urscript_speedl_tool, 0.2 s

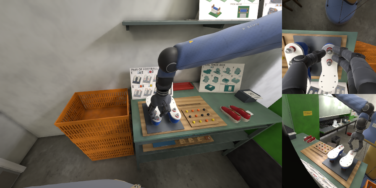R 107 480 374, 0 100 0, -99 0 -10, 18, tips 0 -21 176, 15 19 178, -15 20 178. Base. Camera 639, 0 64 77, 100 0 0

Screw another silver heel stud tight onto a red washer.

speedl(in_tool([-0.004, 0.000, -0.002, 0.00, 0.00, -1.79]), a=5)
rq_move(222)
set_thumb([0.000, 0.000, 0.000])
set_index([0.000, 0.000, 0.000])
set_middle([0.000, 0.000, 0.000])
set_base([0.000, 0.000, 0.00])
